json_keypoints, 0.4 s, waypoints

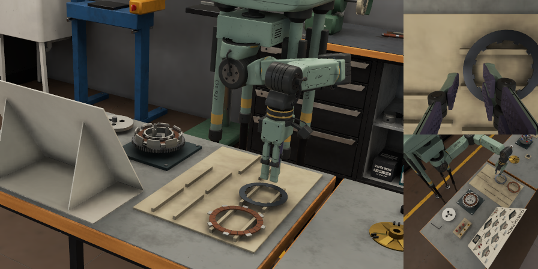R 660 326 57, 0 0 -100, 100 0 0, 31. Base. Camera 1826 771 655, -80 -45 -38, -51 86 5
{"arm": {"points": [659.8, 326.1, 177.3, 634.3, 326.2, 57.3, 684.8, 326.3, 57.2]}, "base": [0.0, 0.0, 0.000]}

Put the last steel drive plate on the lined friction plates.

{"arm": {"points": [657.7, 325.3, 145.2, 633.0, 325.4, 25.1, 683.6, 325.5, 25.4]}}
